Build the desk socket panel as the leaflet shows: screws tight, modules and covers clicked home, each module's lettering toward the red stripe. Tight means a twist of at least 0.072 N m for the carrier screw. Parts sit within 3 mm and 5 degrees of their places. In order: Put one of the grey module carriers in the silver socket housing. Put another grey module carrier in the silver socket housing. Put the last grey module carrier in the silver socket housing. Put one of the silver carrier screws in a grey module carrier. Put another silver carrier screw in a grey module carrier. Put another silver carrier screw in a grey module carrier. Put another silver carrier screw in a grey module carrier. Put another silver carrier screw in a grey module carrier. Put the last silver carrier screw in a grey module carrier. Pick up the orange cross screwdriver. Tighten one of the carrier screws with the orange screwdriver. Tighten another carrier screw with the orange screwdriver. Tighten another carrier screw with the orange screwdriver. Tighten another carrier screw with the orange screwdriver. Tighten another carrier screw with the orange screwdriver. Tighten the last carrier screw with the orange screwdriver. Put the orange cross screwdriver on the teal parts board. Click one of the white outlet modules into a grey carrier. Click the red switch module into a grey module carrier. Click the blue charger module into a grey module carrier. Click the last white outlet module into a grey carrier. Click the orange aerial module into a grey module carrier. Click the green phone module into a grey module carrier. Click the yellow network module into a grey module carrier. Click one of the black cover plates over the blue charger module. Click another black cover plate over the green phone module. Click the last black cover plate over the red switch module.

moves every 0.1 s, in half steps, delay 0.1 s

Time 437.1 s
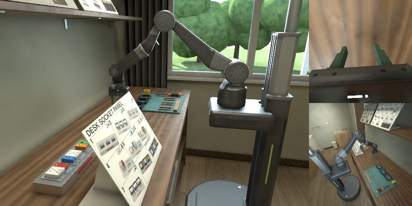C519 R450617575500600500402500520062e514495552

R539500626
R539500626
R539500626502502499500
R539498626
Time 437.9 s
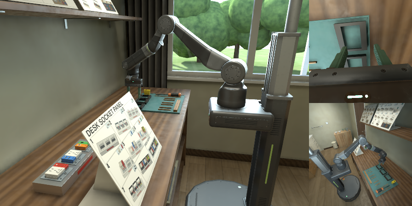C519 R466617631500600500402500521062e521499585

R539500626
R537498625
R537500625
R537500625
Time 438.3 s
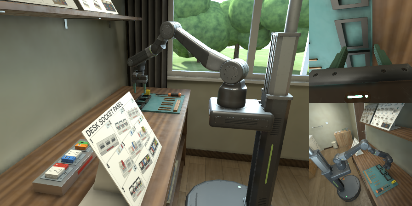C519 R475617663500600500402500521062e527511605

R538500622
R536498616
R529498591
R519498561
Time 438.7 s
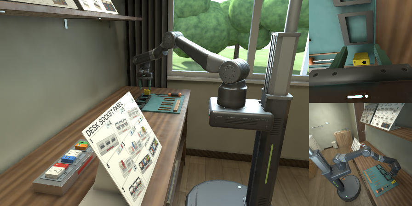C519 R482618687500600500402500521062e530523616

R512498536
R509498521
R504498509
hold
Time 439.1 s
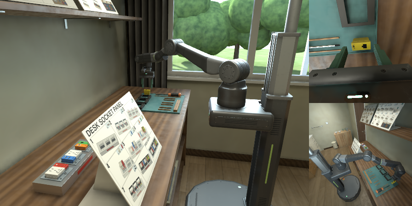C519 R485618697500600500402500521062e532532622

hold
hold
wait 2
R501496494
hold
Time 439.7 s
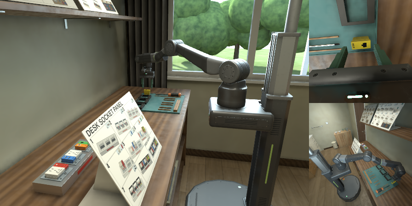C519 R485618698500600500402500521062e532533622

hold
hold
R500514497
R499526498
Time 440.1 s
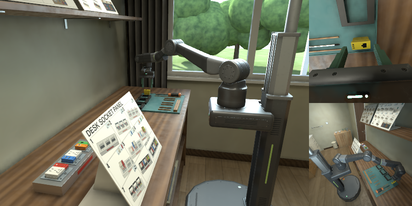C519 R485618697500600500402500521062e532532621

R499528498
R502522499
R503512498
hold
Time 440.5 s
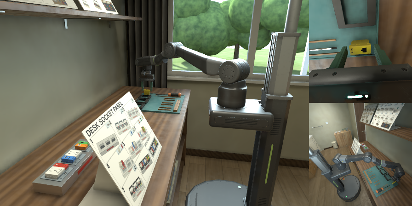C519 R485624697500600500402500521062e531536622

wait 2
R500498497500500500460
R500498497500500500460
R502498499500500500460
hold
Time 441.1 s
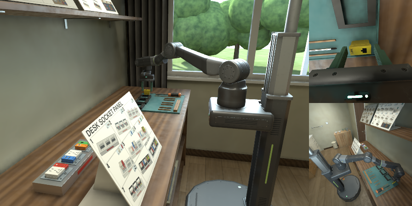C519 R485624697500600500402500521062e531537622

hold
R502498496501500502490
R502470496500500500490
R502424496500500500490
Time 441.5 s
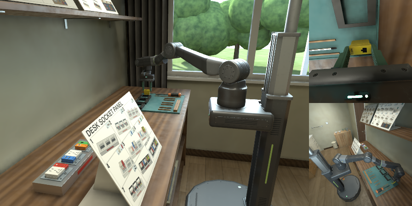C519 R485624697500600500402500521049e532536622

R494402472
R483420428
R472452391
R467480374
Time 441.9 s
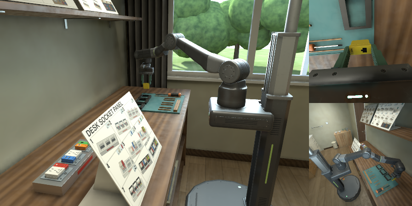C519 R483608690500600500402500521049e532520617

R466494370
R468498369
R468498369
R465498368
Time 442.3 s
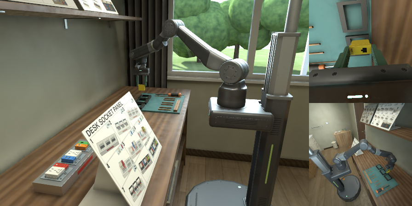C519 R475606662500600501402500521049e529502601

R465496368
R466496370
R466498370
R466498370
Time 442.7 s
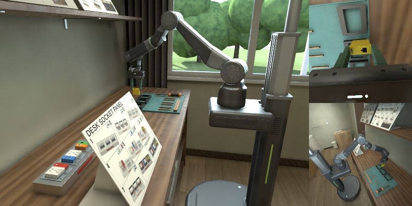C519 R468606634500600501402500521049e525493585

R466498370
R468498369
R466498370
R466498370
